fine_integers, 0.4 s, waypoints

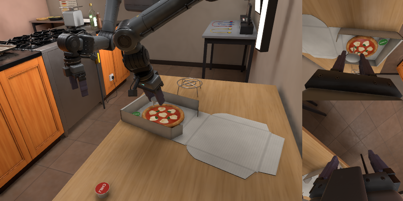R 463 19 164, 0 0 -100, 0 -100 0, 94. L 287 337 169, -41 -5 -91, 12 -99 0, 41. Base. Camera 767 894 563, -55 -68 -48, -76 65 -5
46308,1930,16416,-31407,0,7,9400,28695,33738,16885,30411,1874,-6641,4093,0,0,0

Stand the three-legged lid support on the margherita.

46283,1911,16440,-31413,-5,-6,9400,20403,27633,15694,28363,8273,-6265,3882,10,11,0
